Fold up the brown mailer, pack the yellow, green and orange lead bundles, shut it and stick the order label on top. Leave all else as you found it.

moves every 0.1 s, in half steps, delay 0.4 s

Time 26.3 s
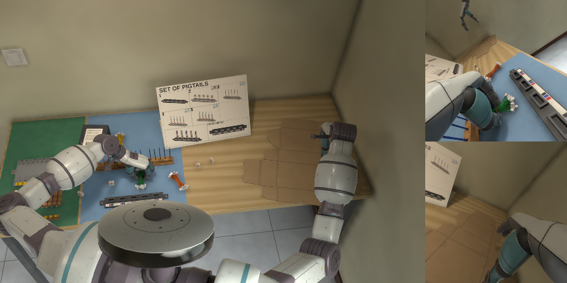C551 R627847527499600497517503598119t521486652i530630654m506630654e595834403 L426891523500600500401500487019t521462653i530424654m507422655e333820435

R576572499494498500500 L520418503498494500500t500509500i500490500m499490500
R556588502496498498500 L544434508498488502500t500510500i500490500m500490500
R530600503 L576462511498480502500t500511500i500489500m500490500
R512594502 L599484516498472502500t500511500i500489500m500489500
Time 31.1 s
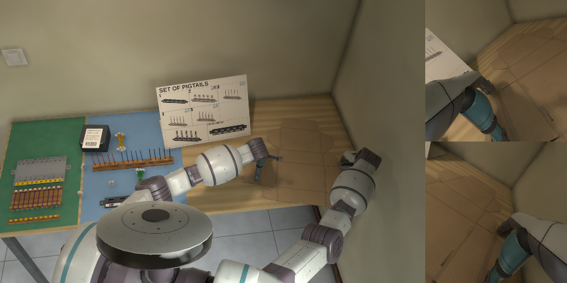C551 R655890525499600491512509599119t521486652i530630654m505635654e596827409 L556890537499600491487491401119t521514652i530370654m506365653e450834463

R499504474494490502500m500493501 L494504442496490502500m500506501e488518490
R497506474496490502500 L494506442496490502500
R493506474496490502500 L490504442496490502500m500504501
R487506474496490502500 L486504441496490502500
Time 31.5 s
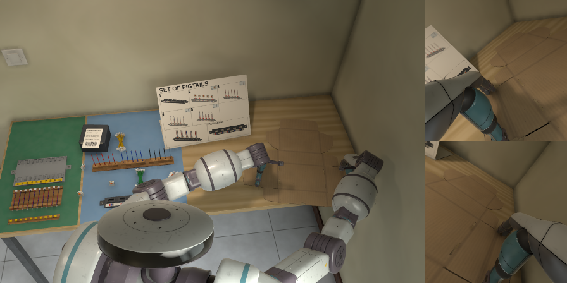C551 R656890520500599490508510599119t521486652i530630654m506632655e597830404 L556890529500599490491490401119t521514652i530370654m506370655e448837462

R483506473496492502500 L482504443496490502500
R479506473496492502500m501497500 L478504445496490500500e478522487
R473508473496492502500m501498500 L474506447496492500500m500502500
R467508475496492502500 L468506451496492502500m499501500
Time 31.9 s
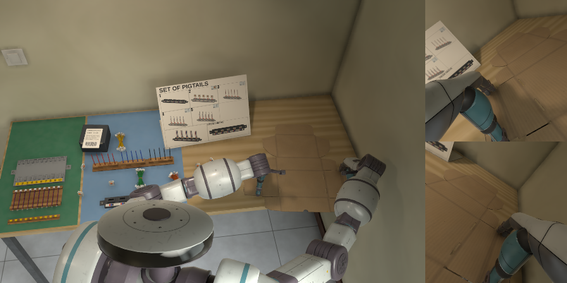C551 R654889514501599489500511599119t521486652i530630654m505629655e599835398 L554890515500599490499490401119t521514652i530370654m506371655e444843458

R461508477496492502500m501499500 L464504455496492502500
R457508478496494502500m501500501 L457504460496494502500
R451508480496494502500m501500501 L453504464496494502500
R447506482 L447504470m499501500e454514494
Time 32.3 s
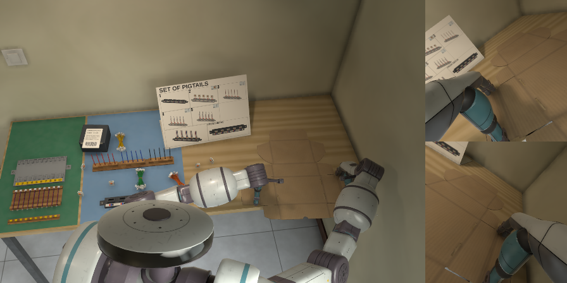C551 R650889509501599489496511599119t521486652i530630654m505628654e599839393 L550890505502599490505490401119t521514652i530370654m507371655e440847456

R445508484496496502500 L445504476496496502500e450510496
R442508486496496502500m502499500 L443504482
R440508488 L443504484m499500500
R440506490 L444504486498498500500
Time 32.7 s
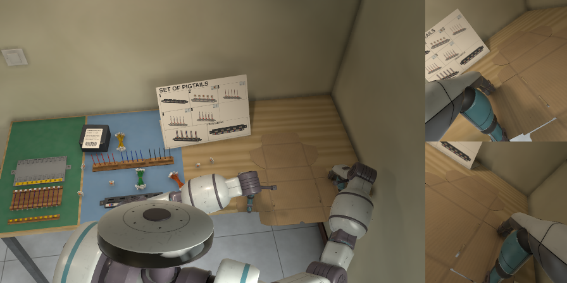C551 R639889505502599489491511599119t521486652i530630654m505630655e598847384 L539890496502599489509489401119t521514652i530370654m506371655e429853452

R440508492 L444504490
R448506494 L452504494
R458506494m502500501 L462504497m501499501e464498501
R466504497 L468504497
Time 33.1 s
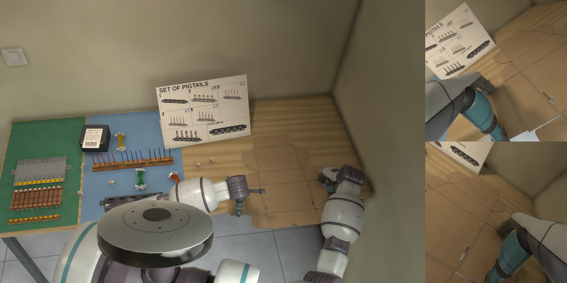C551 R627889502502599489490511599119t521486652i530630654m505629654e595852378 L528890492502599489511489401119t521514652i530370654m505371654e418855451

R468506497m502501500 L470504497
R476508497 L480504499
R486500499498496502500 L492498502
R488464508 L493468520496496490500
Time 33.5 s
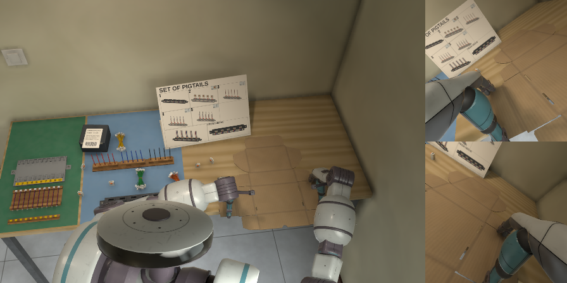C551 R619889501502599489491511599119t521486652i530630654m505630655e593855376 L520890491502599489511489401119t521514652i530370654m505370655e411856450

R484430507500494502500 L491436540495494478500m501501500
R469440471506492500500 L482432543493488462500e452496490
R451484426510492500500m499500500 L481456535492484446500e433516466
R447512406512492500500 L481472529492482440500e424534445
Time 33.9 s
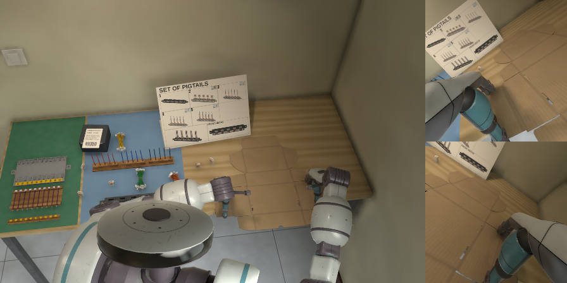C551 R615889501502599489490511599119t521486652i530630654m506631654e592856375 L516889491502599489511488401119t521514652i530370654m506369655e407856450

R453514408512490500500 L483476525494480438500e430538433
R457518412512490500500m499500500 L485480527494480440500
R455524414512492500500 L485488525494482442500
R453524412510492500500e476526391 L487490524494482444500
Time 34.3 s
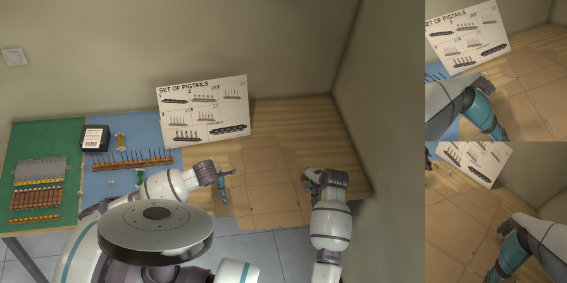C551 R606880490503600496484504599119t521486652i530630654m507631654e593860362 L514876500540591485516477404119t521514652i530370654m506370655e394858444

R453520410510492500500e472520393 L487490520494482446500
R455520412512492500500e470514391 L489490520494482448500
R455520412512490500500e468508389 L491492520496482448500
R455522412510490500500 L491494520496482448500
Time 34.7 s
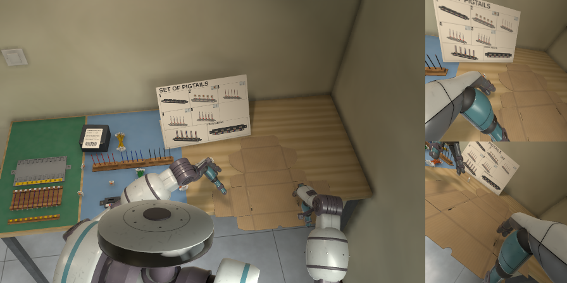C551 R598884475504600505478496598119t521486652i530630654m506631654e591865344 L513871505572569488516467407119t521514652i530370654m506370655e385863433

R455520412510492500500 L493496518494484450500
R455522412512492500500e456494388 L496498510497490468500
R457520418510492500500e456490396
R474512449506496500500 L500502500500498498500
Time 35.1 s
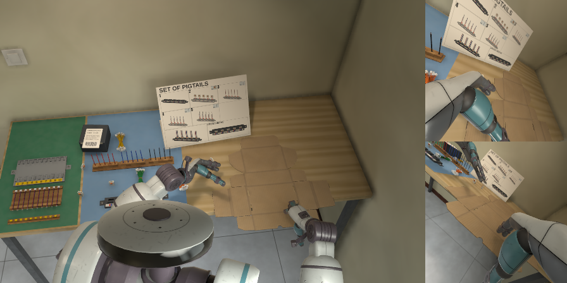C551 R587888454504599516471486595119t521486652i530630654m506631654e582868314 L511866511595532497512456411119t521514652i530370654m506370655e380872415

hold
hold
hold
hold
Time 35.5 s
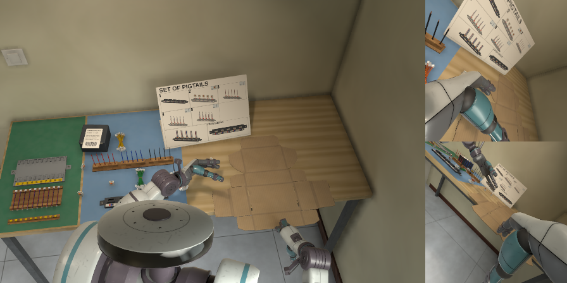C551 R578891439503597524466479592119t521486652i530630654m506631654e574867294 L511865512598518501509454412119t521514652i530370654m506370655e381875410

hold
R500502498 L500500498
R500502498 L500500498
hold
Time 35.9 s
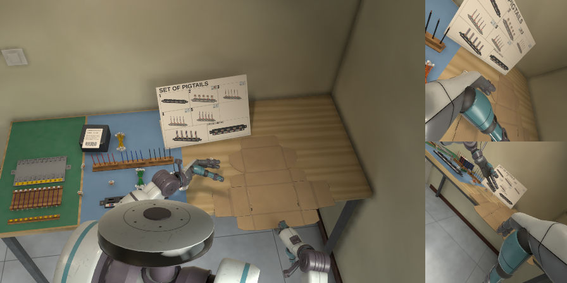C551 R578891439503597523466479592119t521486652i530630654m506631654e574867294 L511865513598518501510453412119t521514652i530370654m506370655e382875409

hold
hold
Rt521510503i501509497m500504500
Rt559547496i503525487m500520496
Rt573583475i505534479m500536489
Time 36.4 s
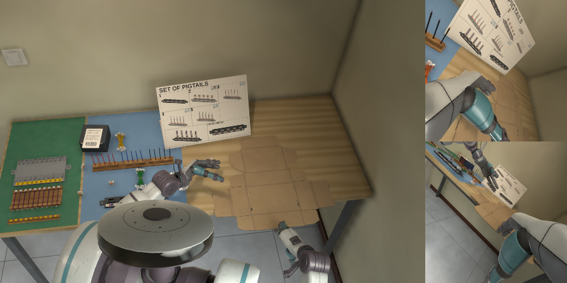C551 R578891438503597523466479592119t521486652i530630654m506631654e574867294 L511865512598518501510453412119t521514652i530370654m506370655e381875409

Rt546606450i507539469m501546478
Rt494597445m501532480
Ri503514485m501515488
Rt481524485i501506493m500509492
Rt488508497m500505495
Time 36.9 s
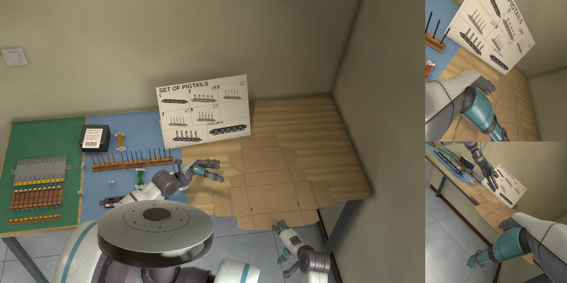C551 R578891438503597523466479592101t582529648i533650644m506652650e574867294 L511865512598518501510453412119t521514652i530370654m506370655e381875409

R502504500t493503500m500504496 L502504500
R510528504 L512528502
R518552509t498501500i500502497 L520552505e514506495
R522564509t500501499i500502497 L524564505e516508495
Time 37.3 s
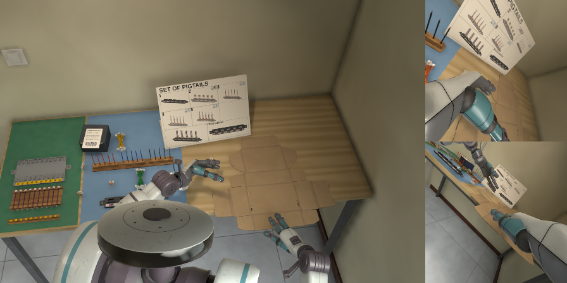C551 R578891438503597523466479592035t579624593i537674624m507686630e574867294 L511865512598518501510453412119t521514652i530370654m506370655e381875409

R520558509 L522558505
R512550506t500500499 L514538503
R504540504e488508504 L504510500
R500538502t499500500i500502497e484508503
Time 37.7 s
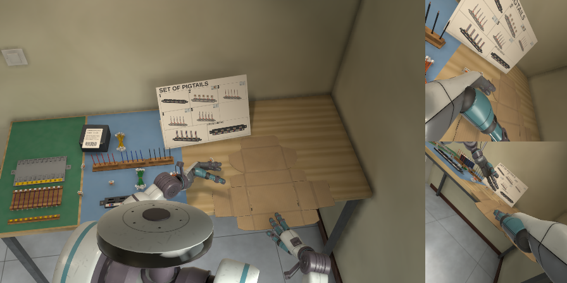C551 R580897439503597523466479592035t573627593i538676622m507690626e574867294 L513871512598519501510453412119t521514652i530370654m506370655e383876409

R498536500i500502496e488508502 L504500500
R500522500i500500499e494504502 L530500503
R500508500i500500499 L558504504
Ri500500499m500498502 L572500505
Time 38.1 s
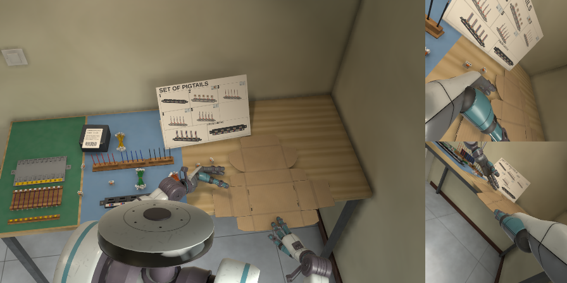C551 R583909441502597523466479592035t573628592i537675623m506690625e571869295 L516879513598518501510453412119t521514652i530370654m506370655e386877408

Ri501505494 L572504505
L570500507
L570502505e564504512
Ri500504495 L570502505e555498520
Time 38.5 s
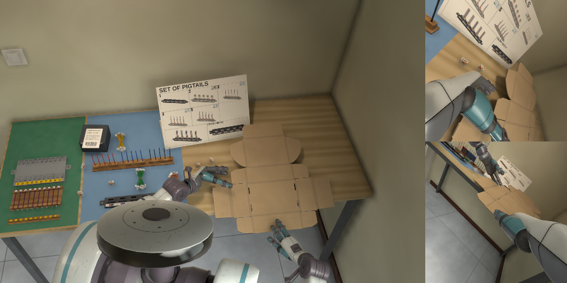C551 R583913441503597523466479592033t572628592i537672626m506690625e571869295 L522879514598518501509453412119t521514652i530370654m506370655e392878409

R500496502 L566502504e539490531
R500464508 L542500502e519492525
R497432520i500500499
R492430546m500501500
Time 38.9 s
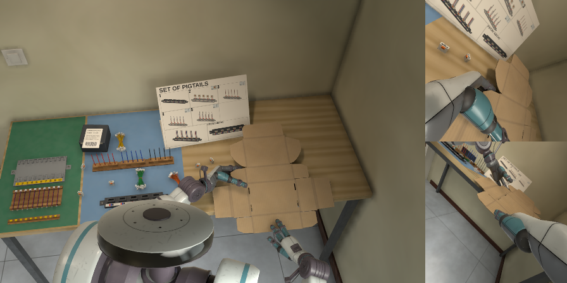C551 R583913441503597523466479592034t572628592i537674624m506690625e571869295 L538880515598518501509453412119t521514652i530370654m506370655e406880411

R486452568i500500499m500501499
R485470584i501505493e507522588 L500502502
R483478589m500501498e501522594
R481480589m500503496e501518594
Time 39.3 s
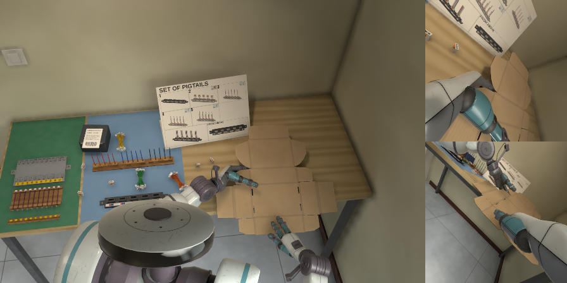C551 R583906443503597523466479592033t572628592i537674624m506689626e573869297 L547880515598519501510453412119t521514652i530370654m506370655e411879416

R483484581m500503496e499514586
R488500558m500503496
R493516532
R498530512
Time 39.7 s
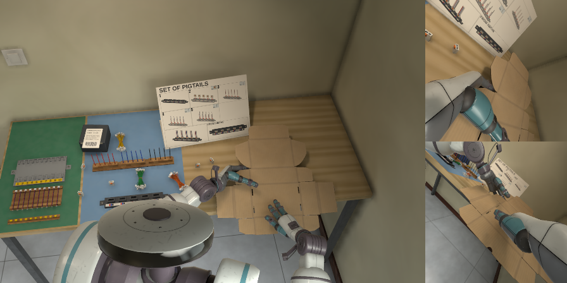C551 R579897462503597522466480592032t572628592i537673625m506687629e575874320 L547880516598518501510453412119t521514652i530370654m506370655e411878416

R500534502 Li499500500
R500540498
R498542498
R498544498 Li501501500
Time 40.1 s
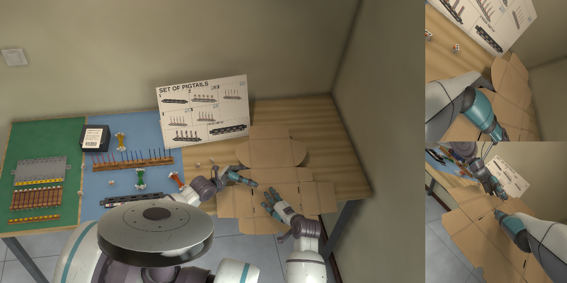C551 R577898473503597522466480592032t572628592i537674624m506687630e575875328 L547880515598518501510453412119t521514652i530370654m506370655e411878416

R498546498i500502496m501499500
R500538498i501501497m502495504
R500528498i501496504m502495505 Li503501500
Ri502499500m503494505 Li503501501m499499500
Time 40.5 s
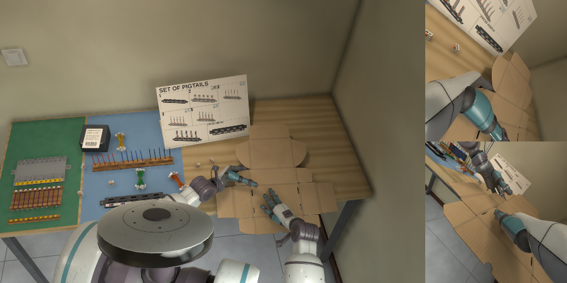C551 R577905473502597525467477591035t572628592i537676622m505691625e572876326 L547880515598518501510453412119t521514652i528369653m506370655e411878416

Ri502495504 Li504501501
Ri502499499m503495502
Ri502495503m502497501
Ri503498499m502497501 L502498498i503502500
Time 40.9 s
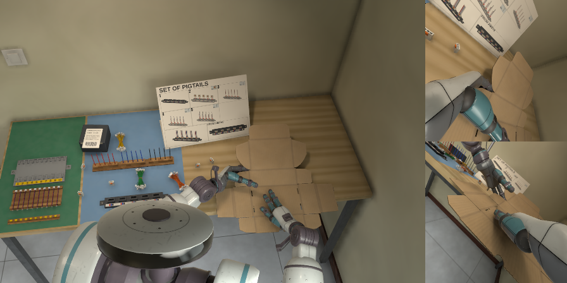C551 R577908474501596529467473591037t572628592i536678619m505692624e571876325 L547880515598518501510452413119t521514652i528370653m506370655e411878415

Ri503497500m502496504 L499500482508502502500
Ri503498500m501495506 L497498462516502503500
Ri502497503m501494508 L500490454522502505500
Ri502496504m500494509 L504480450528502507500i501504501
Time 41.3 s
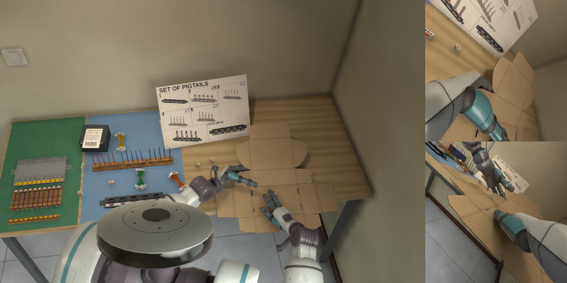C551 R577909473501596528467474591039t572628592i537681615m506693619e571876325 L547880515598518501510452413119t521514652i530370653m506370655e411879415

Ri501496505m500494509 L508482450528500507500i500507502m500501499
Ri501496506m499493509 L510492448526500505500i499509503
Ri501496506m499493509 L510498448522502505500i499511503e498514452
Ri501496506m499493509 L510502448518502505500i500512503e498512456
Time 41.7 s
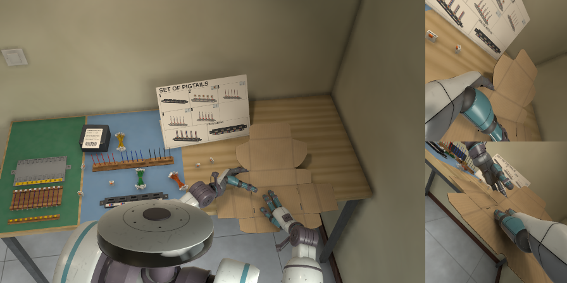C551 R577909473501596527467475591038t572628592i539680612m508693619e571876325 L546878508598521502510464407119t521514652i532369652m506369655e410882407

Ri501496506m499493509 L510510450514502505500i500512503e500512454
Ri500496506m499493509 L510520450512502504500i500510503m500500501e502512452
Ri500495506m499492509 L508524458510502504500i500508502e500508458
Ri500495506m499492510 L507524470506502502500i500506501e501506468
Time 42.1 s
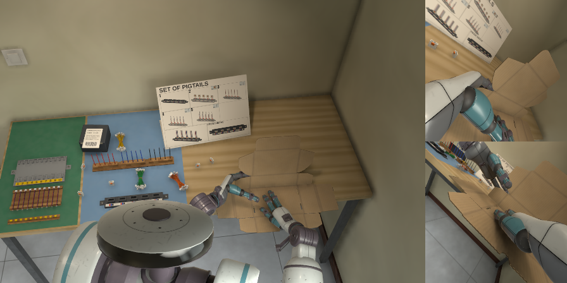C551 R577909473502596527467475591037t572628592i538679615m507692622e571876325 L547877499597524506511479403119t521514652i530373654m506370654e410884399

Ri501495507m499492510 L507522478504502500500e501504476
Ri501495507m499492510 L507522482i500501500m500504501e501504482
Rm499492509 L504516488500500502500i500491499m499505501e498502490
Ri501494507m499494507 Li500486497m499507501e498500498
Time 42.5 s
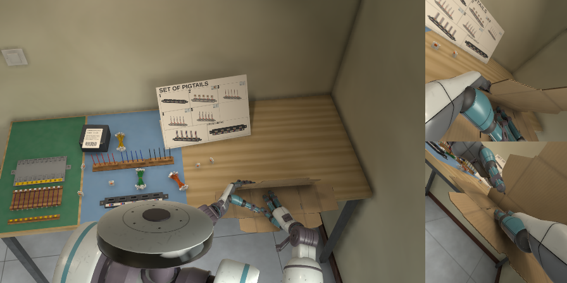C551 R577909473501596528467474591037t572628592i538679617m507691624e571876325 L548879489596527508511489401118t521514652i530384657m506367654e410887389

Rm499493508 Li500487497m498508501
Rm499493507 L504508498496502500500m498509501
Ri501495506m499492508 Li500494498m497509501
Lm497510502
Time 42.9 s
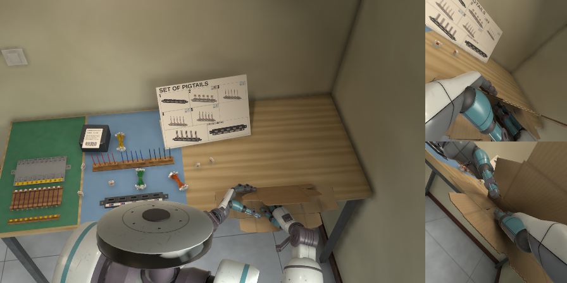C551 R577908473501596528467474591036t572628592i538678619m506690626e571876325 L548882486596527509511493401119t521514652i530384657m507365654e411887385

Lm497511502
Ri501494506
Lm497512502
Ri501495505 Lm497513502
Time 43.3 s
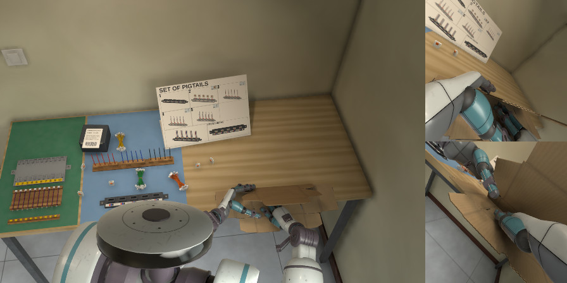C551 R577908473501596529467473590036t572628592i538678619m506690626e571876325 L549882486596527509511493401119t521514652i530372654m507366653e411887385

hold
Lm498513502
Lm498514502
hold
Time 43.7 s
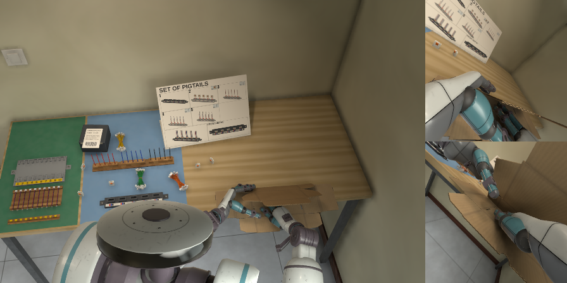C551 R577908474501596529467473590035t572628592i538677619m506689626e571876325 L549882486596527509511493401119t521514652i530372654m506367654e411887385

Lm498514502
Lm498514502
Lm498515502
hold
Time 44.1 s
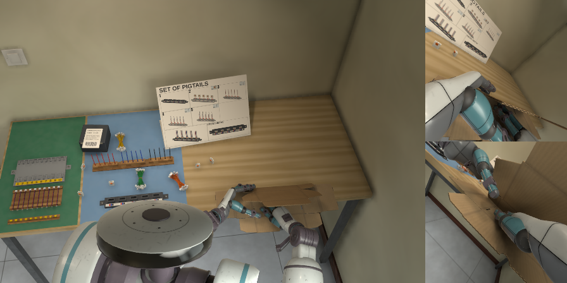C551 R577908473501596528467474590035t572628592i538678619m506690626e571876325 L549882486596527509511493401119t521514652i530372654m506368654e411887385

hold
Ri501494506
Lm498515501
hold
Rm499492507 Lm498516501
R500518498
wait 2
Ri501494507m500493507 Lm498515502
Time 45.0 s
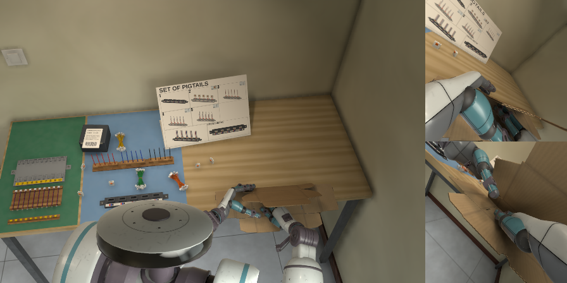C551 R577908474501596529467474590035t572628592i538677619m506689626e571876325 L549882486596527509511493401119t521514652i530372654m506369654e411887385

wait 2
Rm500494507
hold
Rm500493508
Rm500491510
hold
Rm499492509
hold
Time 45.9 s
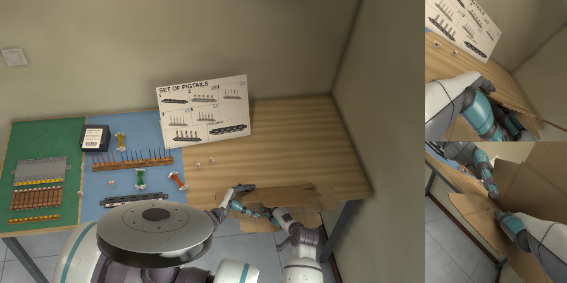C551 R577908474501596528467474590035t572628592i538677619m506689625e571876325 L548882486596527509511494401119t521514652i530372654m506369654e411887385

hold
hold
Rm500493508
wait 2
Ri501495506m499494506
Lm498516501
hold
Ri501495505m499493507 Lm498516502
Ri500494506 L508510490
Ri501495505 L515510487494504500500
L519510483m499516502
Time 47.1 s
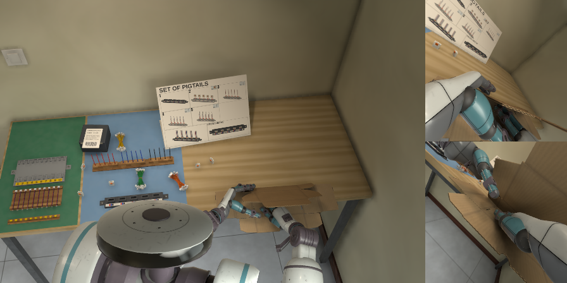C551 R577908473501596529467473590035t572628592i538678619m506690626e571876325 L549882486596527509511494401119t521514652i530372654m506369654e411887385

L521510483494506500500
Rm500494507 L521512485
L514512489494504500500
Ri501495506 Lm497518502
